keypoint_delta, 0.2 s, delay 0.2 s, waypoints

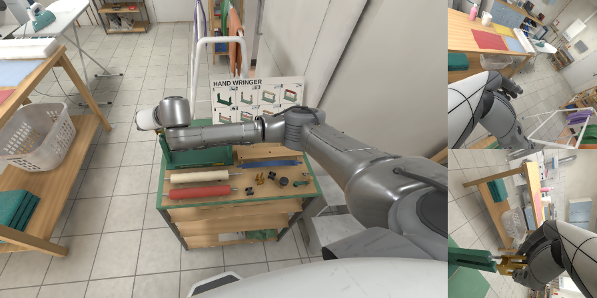R -245 518 517, -5 74 67, -100 1 -9, 18, tips 16 33 134, 25 68 136, 7 68 136, -11 62 131. L -384 113 365, 48 39 78, 86 -37 -34, 104, tips 9 10 133, 25 -112 135, 6 -113 135, -11 -113 131. Base. Head -17 52. Camera 756, 0 79 62, 100 0 0

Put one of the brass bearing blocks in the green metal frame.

R501507500486501499517501502t501517495i498487496m500492497 L501500500500500500500499500 B500500501
